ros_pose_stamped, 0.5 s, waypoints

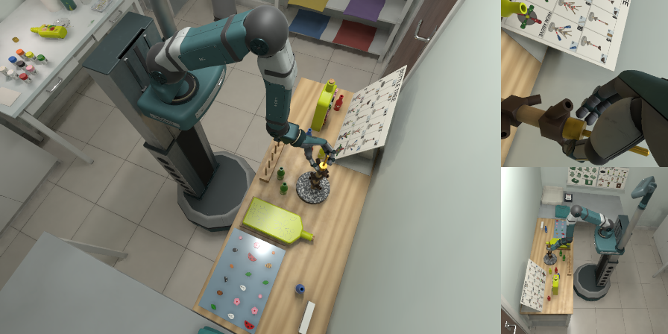R 581 33 256, 60 -48 -64, 62 79 -1, 33, tips 15 23 125, 21 71 125, 4 71 125. Base. Camera 550 -421 1163, -21 35 -91, 91 41 -6
pose: {position: {x: 0.5808, y: 0.0333, z: 0.2555}, orientation: {x: 0.294, y: 0.858, z: -0.142, w: 0.397}}
gripper: {position: 0.0330}
thumb: {thumb_x: 0.0152, thumb_y: 0.0229, thumb_z: 0.1246}
index: {index_x: 0.0208, index_y: 0.0706, index_z: 0.1253}
middle: {middle_x: 0.0038, middle_y: 0.0711, middle_z: 0.1250}
base: {forward: 0.0000, left: 0.0000, turn_left: 0.000}

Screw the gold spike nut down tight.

pose: {position: {x: 0.5812, y: 0.0330, z: 0.2548}, orientation: {x: 0.294, y: 0.858, z: -0.142, w: 0.397}}
gripper: {position: 0.0221}
thumb: {thumb_x: 0.0152, thumb_y: 0.0289, thumb_z: 0.1245}
index: {index_x: 0.0208, index_y: 0.0656, index_z: 0.1253}
middle: {middle_x: 0.0038, middle_y: 0.0671, middle_z: 0.1250}
base: {forward: -0.0001, left: 0.0000, turn_left: 0.000}
